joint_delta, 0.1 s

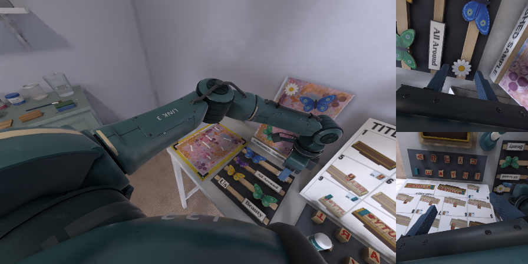R joints 117 62 -94 110 -71 104 -130, 398 -286 268, 0 0 -100, 0 100 0, 110. L joints 91 -9 -107 59 99 -76 -39, 490 -96 46, 1 0 -100, 97 -26 1, 55. Torso joints 351. Base. Camera 100 44 484, 62 39 -68, 53 -85 0

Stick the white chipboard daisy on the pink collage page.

R500500500500500500500500 L481493493487490512497500 B500500500
